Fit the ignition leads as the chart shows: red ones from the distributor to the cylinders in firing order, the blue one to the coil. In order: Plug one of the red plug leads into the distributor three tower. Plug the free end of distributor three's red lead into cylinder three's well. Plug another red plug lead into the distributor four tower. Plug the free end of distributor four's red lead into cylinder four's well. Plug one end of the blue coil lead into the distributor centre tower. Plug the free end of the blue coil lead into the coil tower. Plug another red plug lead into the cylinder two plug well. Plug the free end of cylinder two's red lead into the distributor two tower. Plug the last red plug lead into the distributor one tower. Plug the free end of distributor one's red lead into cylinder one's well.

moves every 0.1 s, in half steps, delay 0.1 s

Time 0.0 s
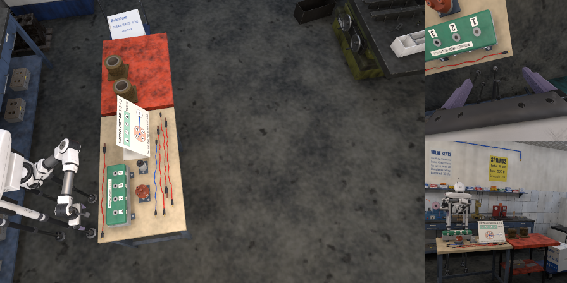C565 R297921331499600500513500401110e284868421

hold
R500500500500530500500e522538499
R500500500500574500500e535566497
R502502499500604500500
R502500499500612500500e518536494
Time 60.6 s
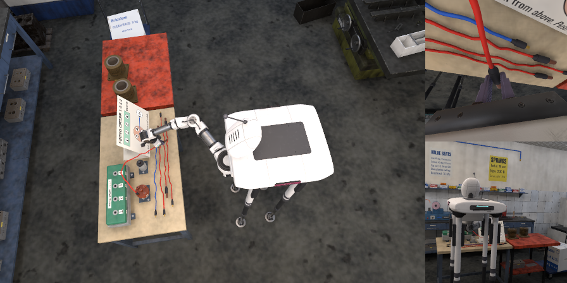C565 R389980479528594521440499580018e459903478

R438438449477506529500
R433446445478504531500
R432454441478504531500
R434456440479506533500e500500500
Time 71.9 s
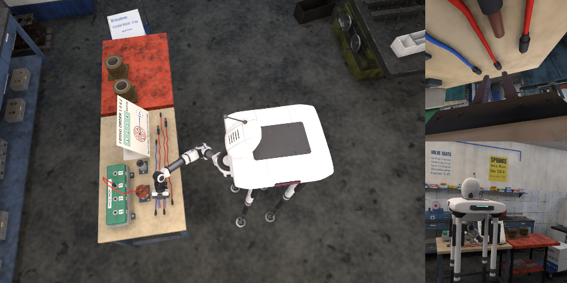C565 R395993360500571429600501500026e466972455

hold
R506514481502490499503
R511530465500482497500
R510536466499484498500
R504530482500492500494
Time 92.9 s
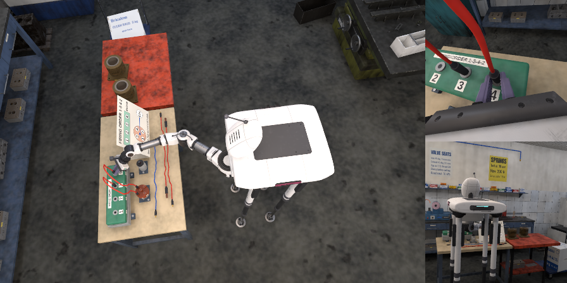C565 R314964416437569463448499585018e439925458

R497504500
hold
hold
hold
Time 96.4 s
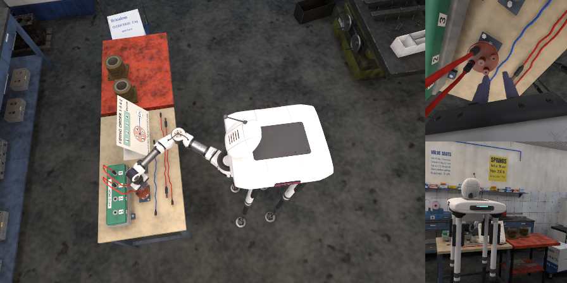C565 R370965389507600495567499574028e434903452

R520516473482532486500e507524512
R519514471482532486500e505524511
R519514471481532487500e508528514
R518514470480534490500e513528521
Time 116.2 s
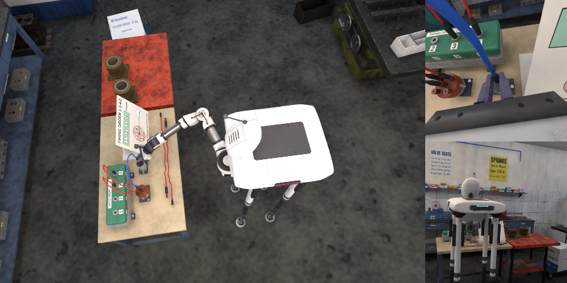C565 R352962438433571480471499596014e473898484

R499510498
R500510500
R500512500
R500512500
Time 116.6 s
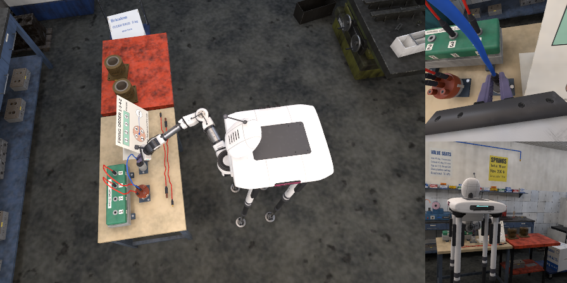C565 R352964438432571481471499596014e472899484

R500512500
R500514500
R500516500
R500516500
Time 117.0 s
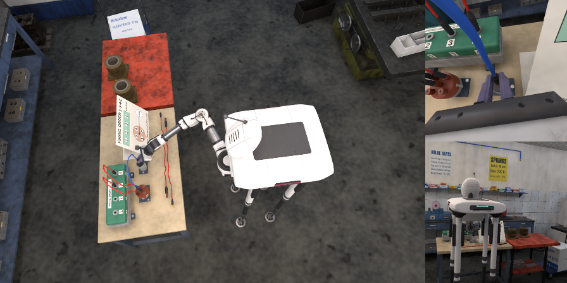C565 R352966438432571481471499596014e472901484

R500518500
R500522500
R500524500
R500526500
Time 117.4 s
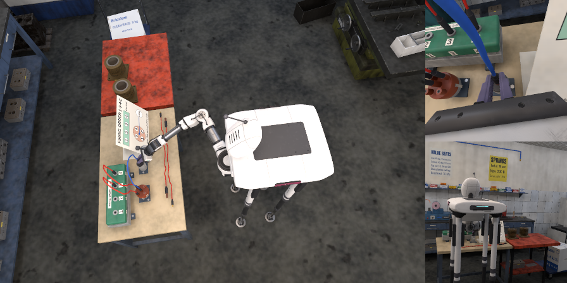C565 R352967438432570481471498596014e472902485

R500524500
hold
hold
R498514501499500496514e495492496
R498504501499500496508e495490496
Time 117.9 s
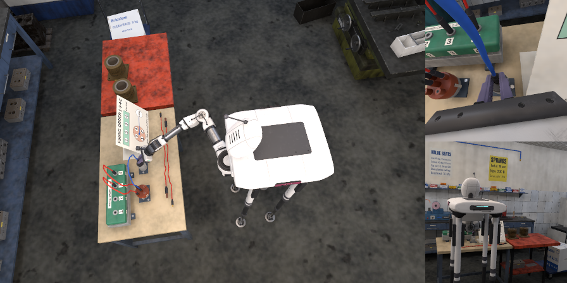C565 R352968438431570481471498596014e472903485

R500502500
hold
hold
hold
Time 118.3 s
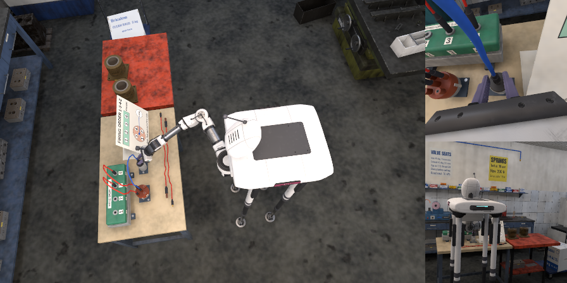C565 R352968438432571480471499596023e472902485

hold
hold
hold
R528472507502502499500
R554448510502504496507
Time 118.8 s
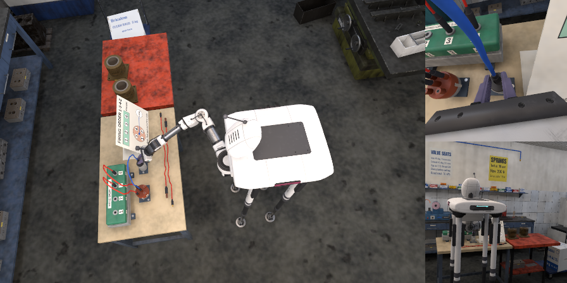C565 R352968438432571480471499596022e472902484

R568452498503512490500e544438505
R566476479504520482500
R554504463504526475500
R543522457504530472500
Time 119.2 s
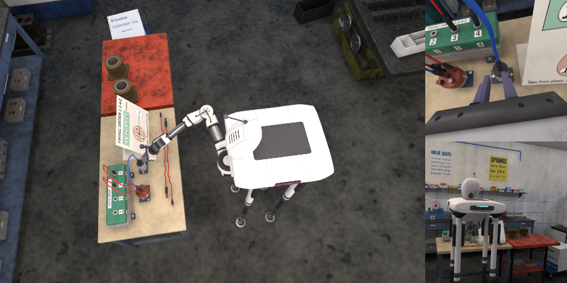C565 R365959437436576488479499598029e479891485

R535526457504530472500
R533524461503528473500
R531522468500528473500e455506479
R527520473499530471500e455520483
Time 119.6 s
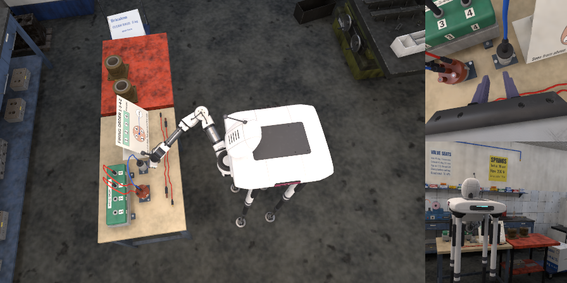C565 R373964428450587501501499600029e470886480

R525518477497530472500
R525516477496530474500
R526516478496530474500
R526514481494528475500
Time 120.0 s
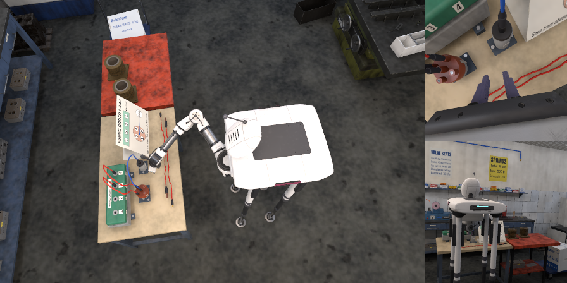C565 R378968423469595508523499597029e462888476

R523514483491528474500
R521512482490530475500
R521512482490530475500
R521512482488528477500e483512490
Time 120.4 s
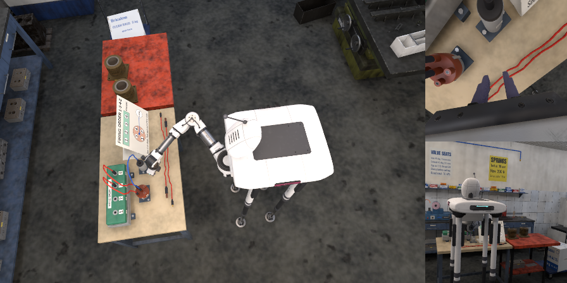C565 R383971419488599507543499590029e456891473

R520510483486528478500
R520508483485530479500
R519510481485530479500
R517510483483530480500
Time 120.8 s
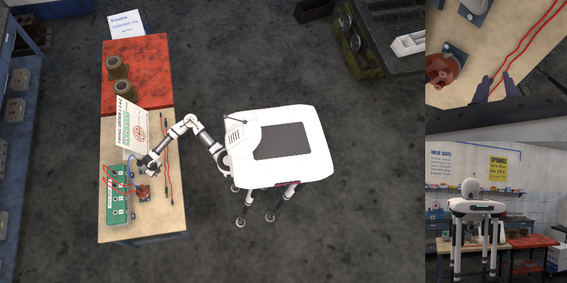C565 R388973415505600497561499579029e454895472

R516508481483530483500
R517508483483530483500
R517508483480530483500
R514508482478530484500e516526515
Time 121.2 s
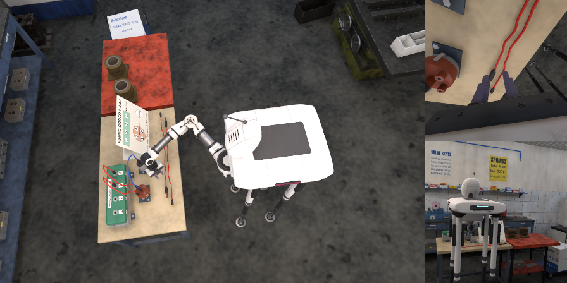C565 R391975411516597482577499564029e454901474

R513506483478530487500
R514506482478528487500
R514506482477530489500
R511506482476530490500
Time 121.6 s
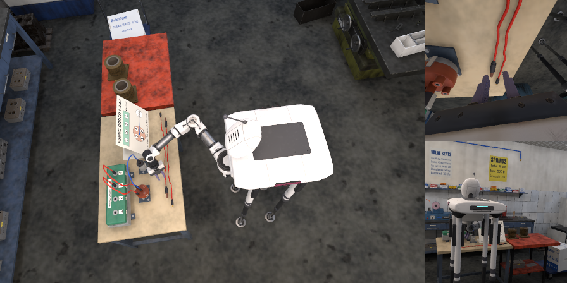C565 R395977408520591463589499546029e458907477

R511506482476530490500
R510506480475530493500
R510508480474530494500
R509516481476528495500
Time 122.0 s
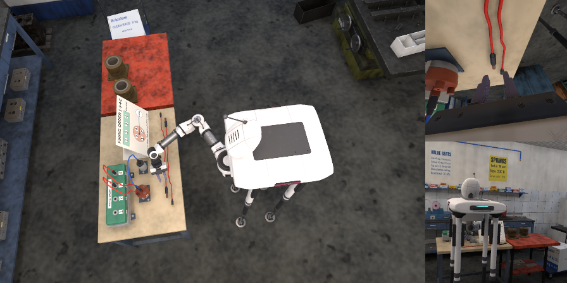C565 R397978404515581444597500525029e465916482

R507542480480522497500e529546509
R505564479486516498500
R503564483492508499500
R502548489
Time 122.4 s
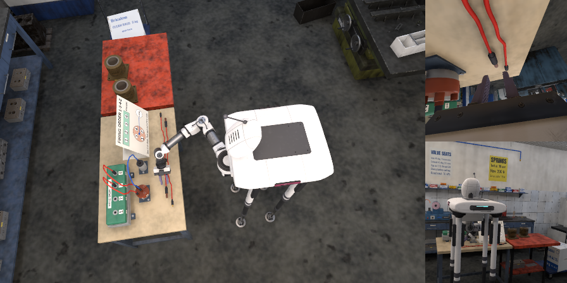C565 R399987400506572431600500509029e472926484

R502526496
hold
hold
hold
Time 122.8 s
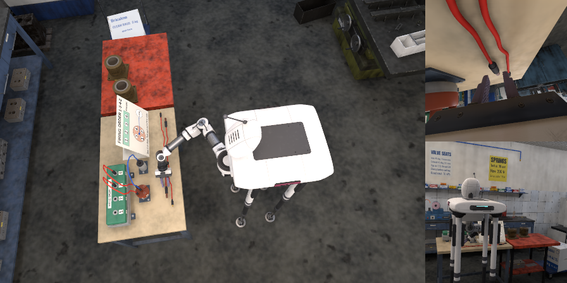C565 R399993398506571430600499508029e472931483

hold
R499512481500496500503
R497526465500494503500
R499530468500494503500
R500528483
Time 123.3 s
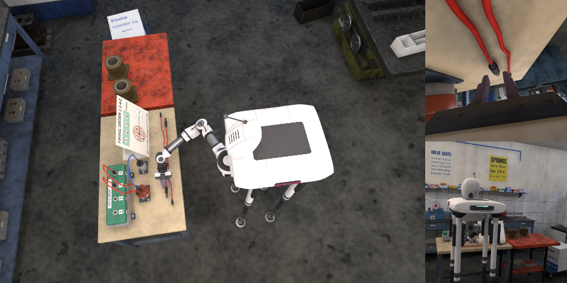C565 R399996395507571430599500510029e470932482

R501524492500500500503
R501522494500500500495
R500514497
hold
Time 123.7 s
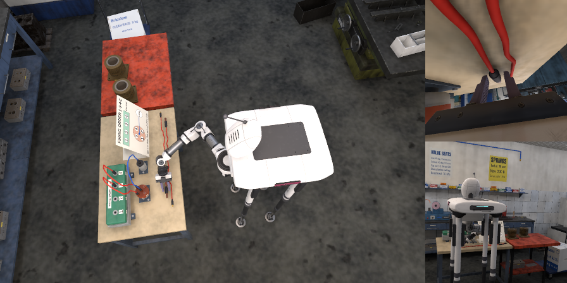C565 R399999392508571430599501511033e468936480

R500500500500500500505
R498500501500500500472
hold
R500500500
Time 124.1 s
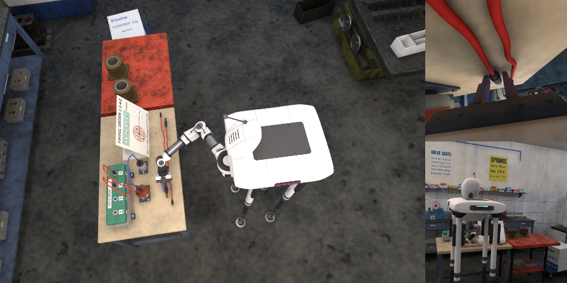C565 R399999392508571430599500512028e468936480

hold
hold
hold
hold
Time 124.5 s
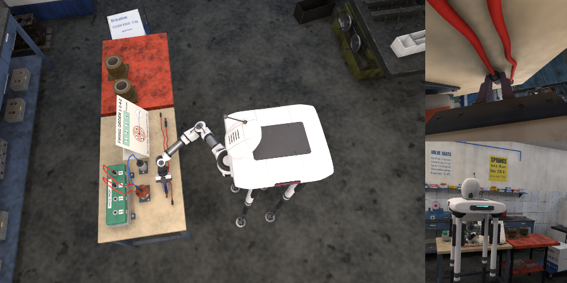C565 R399999392508571430599500512018e468936480

hold
R499464498508496501500e485458503
R496428495517492503500e470422502
R487412482524486502500e446402487
R477418465528482504500
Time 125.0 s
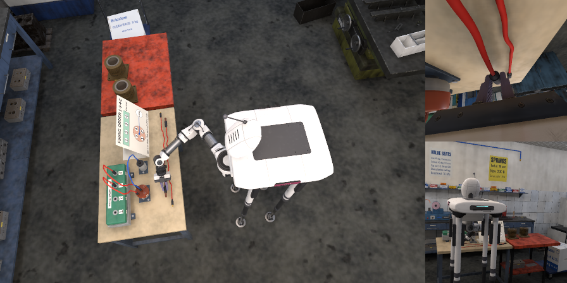C565 R398992391509576436599501515018e465928480

R464432447532480506500
R456452433533482508500
R449466423531482509500
R444474420533480511500e408444391
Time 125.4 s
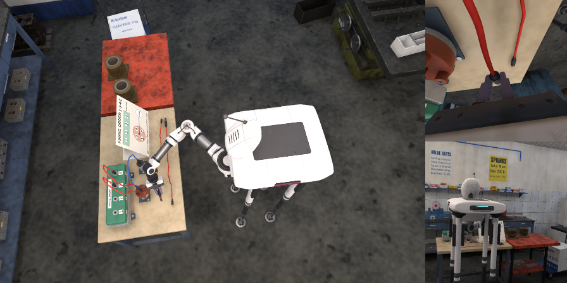C565 R390979379513589456596500529018e448910469

R441476419533480511500e418444381
R441476419532482514500
R442476424531482515500
R441476429529480516500
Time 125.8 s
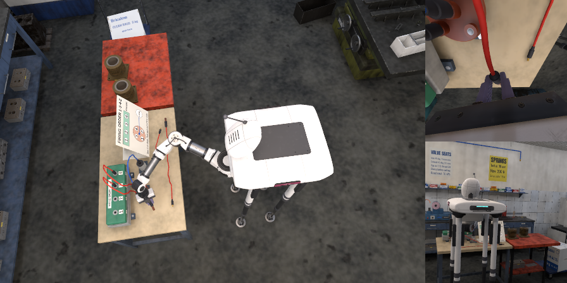C565 R377973361510597480591500542018e430899445

R438474436530480518500
R439472443530482518500e477474383
R438472456529482519500e485476392
R439470468528480522500e492482404
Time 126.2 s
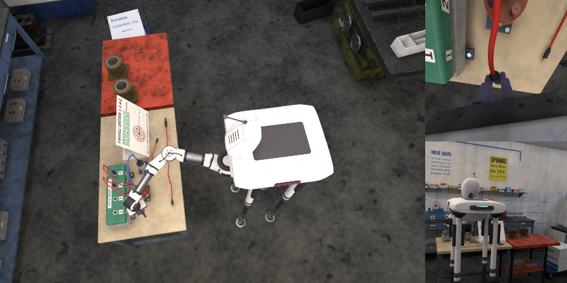C565 R365967348500600502584499554018e422894419

R439468480528480522500e499486417
R440468492528480522500e502486429
R439466508527480523500
R438464520525480524500
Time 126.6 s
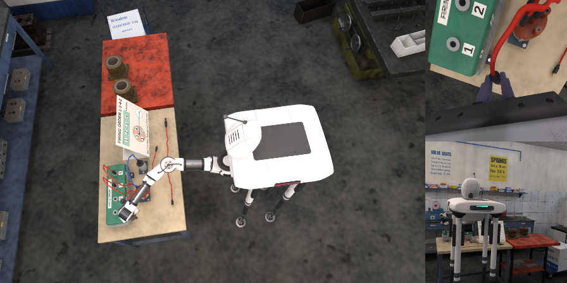C565 R352960344483596520576500565018e422891401

R440464539523480525500
R442462552523482525500
R443460561523482525500
R441462565522480526500
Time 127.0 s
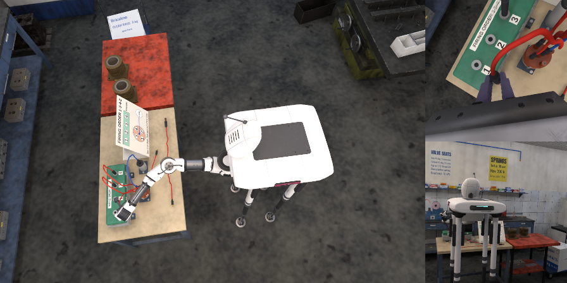C565 R340951353463587533567500575018e423887398

R435466567520480525500e501494539
R431476568518484524500e495516541
R429502559512490516500
R435526547506494508500
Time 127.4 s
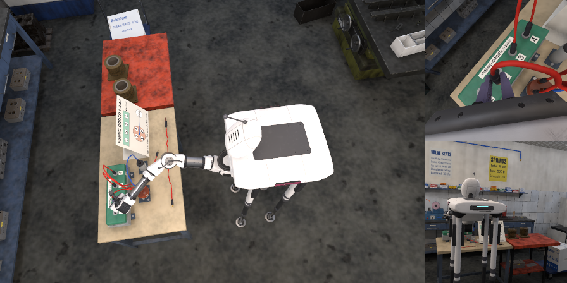C565 R326945367444574538557500582018e423886405

R457536529
R481534514
R495520504
hold
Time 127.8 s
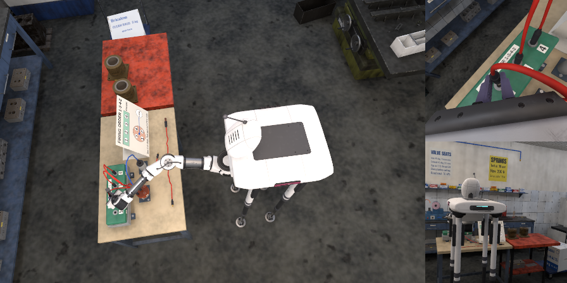C565 R318952372442572539555499583018e421893406

hold
hold
hold
R502502499
R503504498
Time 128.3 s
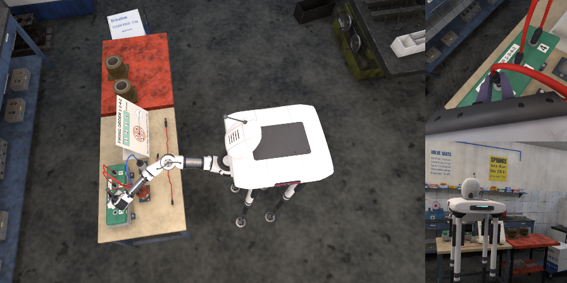C565 R318952372442572539555500583018e421894406

R505506494
R505506494
R504508495
R502512499
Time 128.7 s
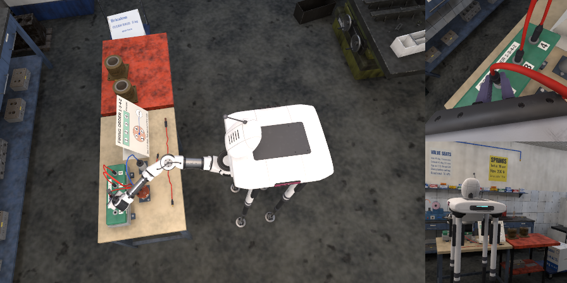C565 R319953371442572539555500583018e421894406

R500512500
R500512500
R502512499
R502512499
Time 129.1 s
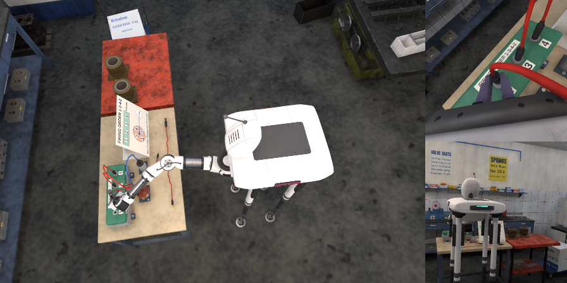C565 R319956371442572539555500583018e421896406

R500512500
R500512500
R502514499
R502518499
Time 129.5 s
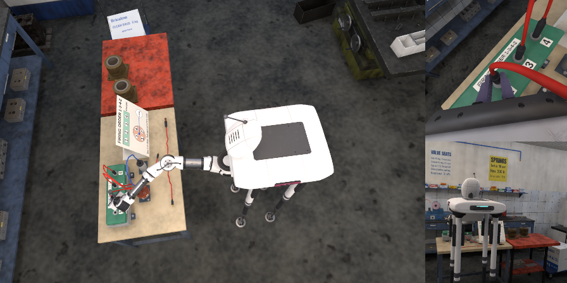C565 R319958371442571539555500583018e420897406

R502518499
R502516499
R502520499
R500522500e498504494
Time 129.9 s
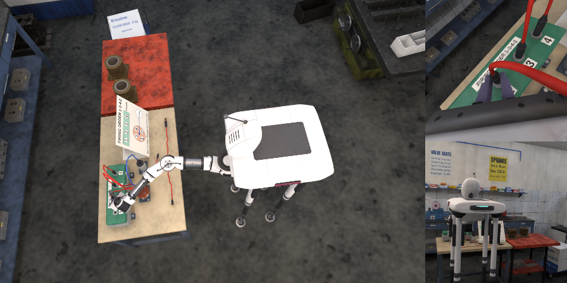C565 R319959371441571539555500583018e420898406

R500526500
R500526500
R502526499
R502526499
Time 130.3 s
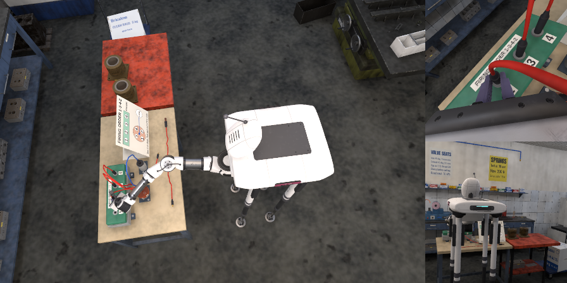C565 R319962371441571539555500583018e420898405

R500526500
R500528500
R500530500
hold
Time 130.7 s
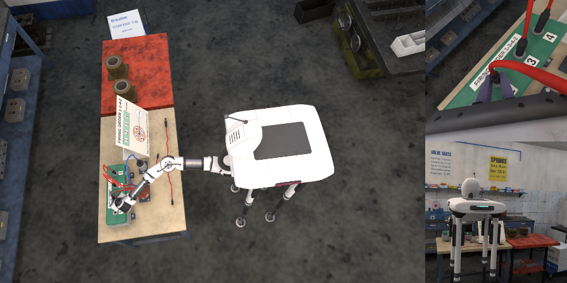C565 R319962371441570539555500583018e420899405

hold
R500516500498500494514
R500506500498500494509
R500502500
hold
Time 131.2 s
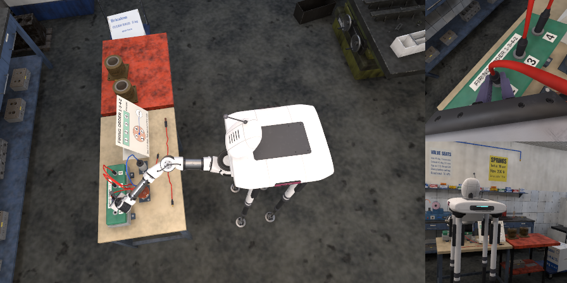C565 R319962371442571539556500583018e420899405

hold
R500500500
hold
hold
